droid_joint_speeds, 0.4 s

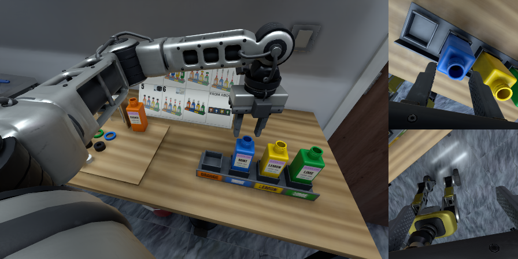R joints 149 47 -101 101 136 -113 59, 310 -212 444, 0 0 -100, 0 -100 0, 110. L joints 87 36 -80 100 -90 99 -78, 446 134 172, 0 0 -100, 62 -78 0, 45. Torso joints 479. Base. Head 37 42. Camera 107 50 469, 59 45 -67, 60 -80 0

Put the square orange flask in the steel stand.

[0.00, 0.00, 0.00, 0.00, 0.00, 0.00, 0.00, 0.00, -0.01, 0.56, 0.09, 0.21, 0.06, 0.06, -0.30, 0.60, 0.000, 0.000, 0.000, 0.000, 0.00, 0.00]
